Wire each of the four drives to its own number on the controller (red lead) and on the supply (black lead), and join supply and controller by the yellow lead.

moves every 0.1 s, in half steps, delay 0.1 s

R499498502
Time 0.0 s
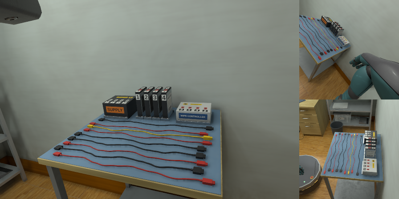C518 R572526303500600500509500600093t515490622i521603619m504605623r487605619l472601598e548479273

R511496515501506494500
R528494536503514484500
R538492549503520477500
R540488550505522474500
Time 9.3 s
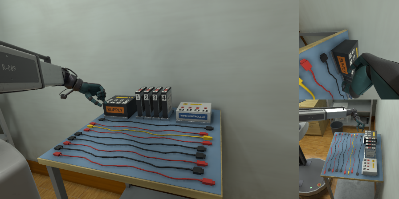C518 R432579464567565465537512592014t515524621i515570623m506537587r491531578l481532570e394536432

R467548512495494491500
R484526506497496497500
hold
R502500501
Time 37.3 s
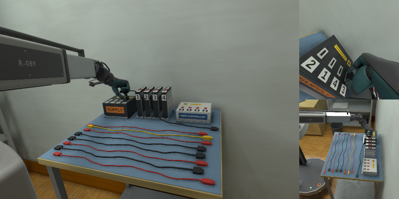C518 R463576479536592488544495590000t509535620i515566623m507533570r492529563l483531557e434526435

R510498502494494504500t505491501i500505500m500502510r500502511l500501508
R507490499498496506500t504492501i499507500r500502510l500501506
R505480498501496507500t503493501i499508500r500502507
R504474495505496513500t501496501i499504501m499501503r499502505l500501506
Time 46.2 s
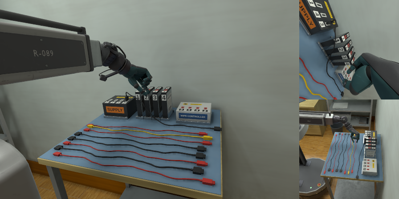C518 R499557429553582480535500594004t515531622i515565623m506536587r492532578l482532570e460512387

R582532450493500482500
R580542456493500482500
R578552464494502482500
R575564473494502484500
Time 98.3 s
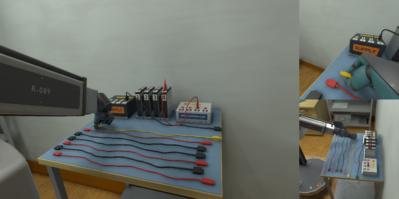C518 R430597445440578519531500595000t514539622i516562622m507533572r492529565l483531558e450550386

R502506501508500521500t500511496
hold
R497502501499498502500
hold
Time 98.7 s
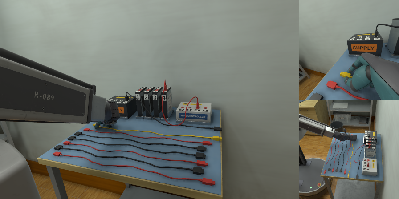C518 R430597445431569523531499595000t514539622i516562622m507533570r492529565l483531557e453554385

hold
hold
hold
R499476502
R499446502499500497500i502487497
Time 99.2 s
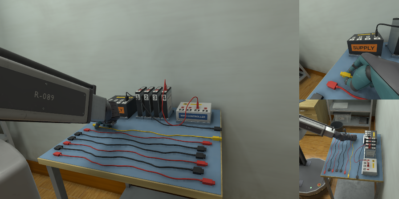C518 R430595445431569523531499595000t513539622i516562622m507533570r492529565l483531557e453552385

R504422502495500491500t501508497i501491498r500500498l501500500
R509410504493500482500t502507498i501493499m500500501r500500499l501500501
R515406506491502475500t502510497i501493499
R518408510489504469500t502512496i501492498
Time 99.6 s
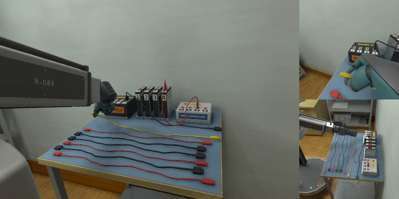C518 R432576446441578520531500595000t512538622i516561622m507533571r492529564l483530557e450532385

R518412510488504467500t502513495i501490497m500500499
R518412510489502465500t502513495i501488497r499500498l500501500
R518412510488502467500
R520416513486504466500t503512495
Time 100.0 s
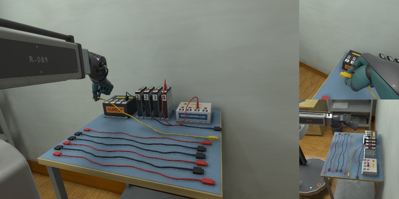C518 R436559447460591514533500594000t512539622i516562622m507533570r492529564l483531557e446515388

R525420522487502464500
R532428533488502467500
R539442551488502467500
R549456569488502467500
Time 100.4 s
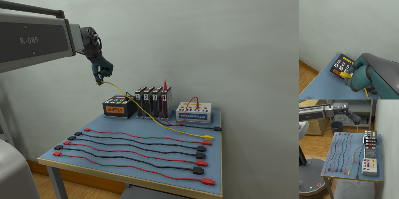C518 R442542453485599506536500593000t512538622i516560622m507533570r492529564l482531556e441496396

R555470580488502471500
R557482585489502474500
R558490588491500475500
R556494587491500475500
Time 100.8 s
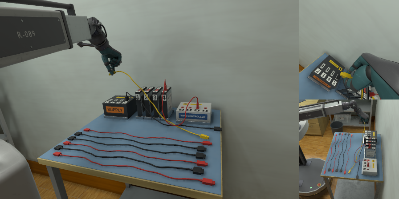C518 R456536472510599496537500593000t512538622i516560622m507533570r492529564l482531556e442488422

R554502586492502473500
R552512581491502470500
R539532562488500467500
R522552540486500466500
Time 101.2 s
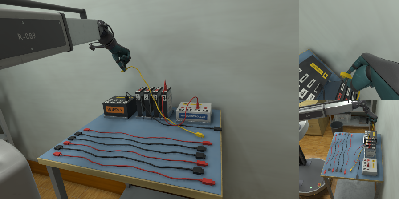C518 R468538489531594488538499592000t513538622i516560622m507533570r492529564l482531556e442491443

R507568520486500466500
R499576508488500467500
R497578503488500467500
R497580501486500466500
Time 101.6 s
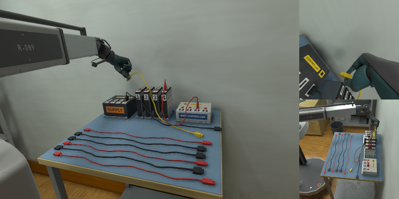C518 R469553492554582479538498592000t513538622i516560622m507533570r492529564l482531556e433509450

R497576501486500468500
R497570501487502470500
R497552501491502476500
R500534500496500485500
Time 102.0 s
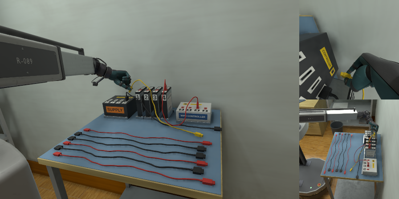C518 R468566492569567472539499592000t513538622i516560622m507533570r492529564l482531556e427524454

R503518499
R503506499498500499500
hold
hold
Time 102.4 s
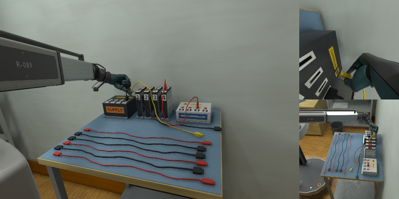C518 R469570491572563471539498592000t513538622i516560622m507533570r492529564l482531556e424531455

hold
hold
R497500501501504503500
R490502502501508507500
R488504503503508508500
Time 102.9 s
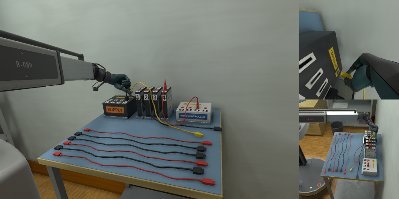C518 R467570492570564469542499591000t513538622i516560622m507533570r492529564l482531556e424530456

R490504502501508507500
R497504501500506504500
R506504501
R511506500
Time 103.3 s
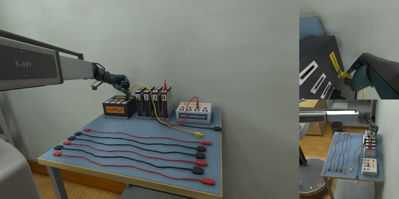C518 R466571492566567467545500589000t513537622i516560622m507533570r492529564l482531556e423530458

R513506499
R517508496
R518508493
R513506495
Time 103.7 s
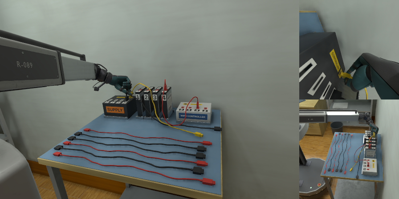C518 R469573491566567467545500589000t513538622i516560622m507533570r492529564l482531556e426532457

hold
hold
hold
hold
